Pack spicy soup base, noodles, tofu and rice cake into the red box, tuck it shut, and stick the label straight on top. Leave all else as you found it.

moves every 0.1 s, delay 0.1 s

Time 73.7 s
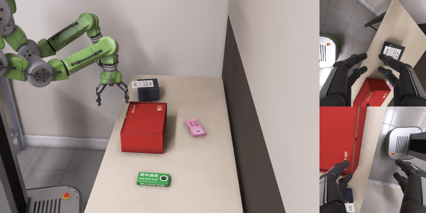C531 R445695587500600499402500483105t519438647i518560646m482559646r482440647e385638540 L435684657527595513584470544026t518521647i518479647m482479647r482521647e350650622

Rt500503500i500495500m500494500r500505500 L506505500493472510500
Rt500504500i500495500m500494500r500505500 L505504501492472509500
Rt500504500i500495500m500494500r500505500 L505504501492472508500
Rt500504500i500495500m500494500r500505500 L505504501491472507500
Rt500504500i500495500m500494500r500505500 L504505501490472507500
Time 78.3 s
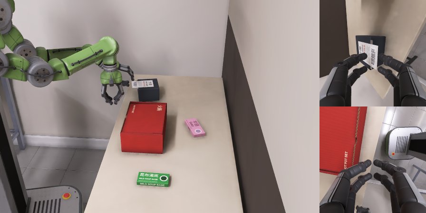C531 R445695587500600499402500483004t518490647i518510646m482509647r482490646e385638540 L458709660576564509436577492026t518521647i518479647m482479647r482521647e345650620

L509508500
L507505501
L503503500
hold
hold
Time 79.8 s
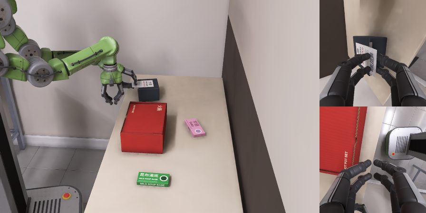C531 R445695587500600499402500483004t518490647i518510646m482509647r482490647e385638540 L462712660576564509436577492007t518511647i518488647m482490647r482512647e348651621

Lt500495500i500505500m500506500r500495500
Lt500495500i500505500r500494500
Lt500498499i500503499m500504498r500497499
Lt500494496i500509495m500511494r500491495
L500500500t500490494i500515491m500518490r500486492
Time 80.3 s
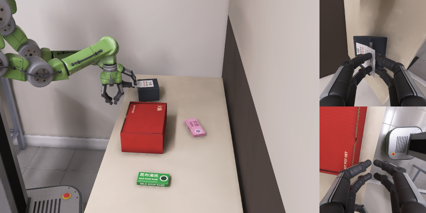C531 R445695587500600499402500483004t518490647i518510646m482509647r482490647e385638540 L462712661576564509436577492000t518507646i518492646m482492647r482508646e348651621

Lt500489494i500516492m500519490r500484492
R499499499500501500500 Lt500490495r500485493
R501499498500504500500 Li500514494m500518492
R504499495500509500500 Lm500517492
R509499491500517500500
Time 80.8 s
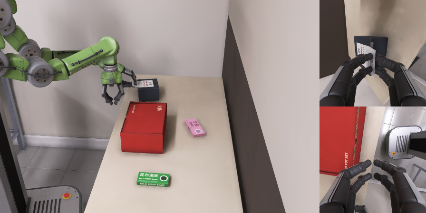C531 R446695586500600499401500489004t518490647i518510646m482509647r482490647e385638540 L463711661576564509437577493000t519506646i518493645m482493646r482506646e348651621

R514498488500524500500
R517498486500529500500
R519498484500533500500 L498500499
R519498483500534500500 L499493500
R519498484500534499500 L500484500m500518491r500487494
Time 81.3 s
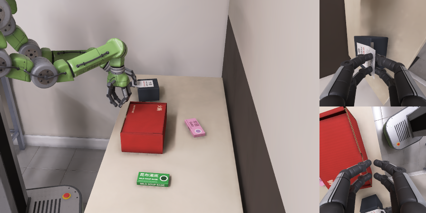C531 R456694579499600500409499541004t518490647i518510646m482509647r482490647e390638539 L463710661576564509437577493000t519505645i518494646m482494646r482506645e348651621

R518498484500533499500 L502468500
R518498483500533500500 L505454499
R519497483500533500500 L511450494
R519497483500534499500 L516455486500501500500
R519498484500534499500 L524469474500502500500
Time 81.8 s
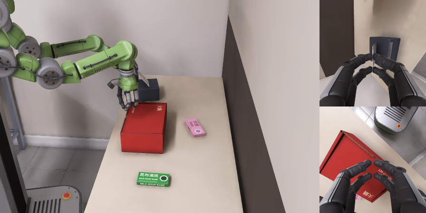C531 R466693571500600500450500587004t518490647i518510646m482509647r482490647e397639538 L467690658576564509436577493000t518505645i518494646m482494646r482506645e349646621

R519498484500534500500 L531481464500503500500
R519498484500533500500 L536491456500503500500
R519498484500533500500 L539495453500503500500
R519498483500534500500 L539496451500504500500
R518498483500534499500 L539496451499504500500
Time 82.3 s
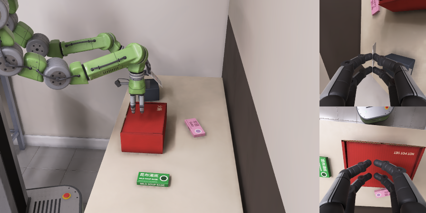C531 R478693561499600500517500599004t518490647i518510646m482509647r482490647e405638537 L489684633576565504435576497000t519505645i518494646m482494646r482506645e362644622

R518498484500533499500 L537497451499504500500
R518497484500533500500 L533496451500504500500
R519497484500534500500 L520496450500504500500
R519498483499534499500 L505496449500504499500
R518497484499534499500 L486497449500503500500
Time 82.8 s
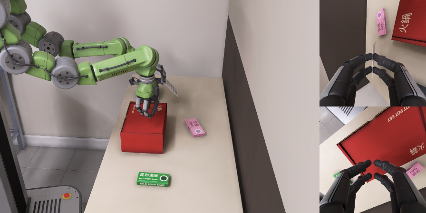C531 R488692554500600500566500575004t518490647i518510646m482509647r482490647e413636535 L501683609576565500435576501000t518505645i518494646m482494646r482506645e376641617

R517497485500533499500e510495498 L473496448499503500500e483507490
R516497486500531499500e517489496 L466496448499504500500
R515497487500528500500 L465497449500504500500
R512497490500521500500 L467497451500503500500t500492497i500514493
R506500494500513500500 L470499456500503500500
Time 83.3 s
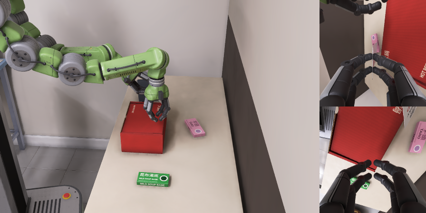C531 R496691546499600500595501531004t518490647i518510646m482509647r482490647e420631533 L485681581576565496435576504000t519505645i518494646m482494646r482506645e365643612

R503499498500506499500 L478498468
L485499480499502500500
L493498491
L497499497
hold
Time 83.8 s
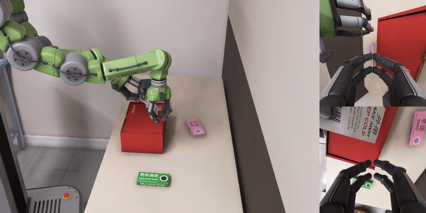C531 R497691546500600500597500526004t518490647i518510646m482509647r482490647e421631533 L479681571576564493436577505000t519505646i518493646m482494646r482506645e362643611

hold
hold
R498499500
R497498501 L498499501
hold
hold
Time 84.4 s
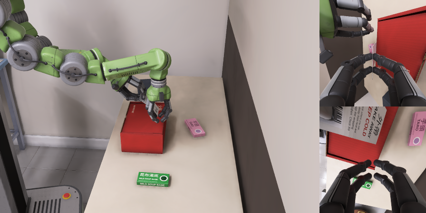C531 R497691546500600500597500526004t518490647i518510646m482509647r482490647e421631533 L479681571576565493436576505000t519505646i518493646m482494646r482506645e362644612

L499499501
hold
L499500501
L498503501501501500500
L498507501
L497512501501501499500
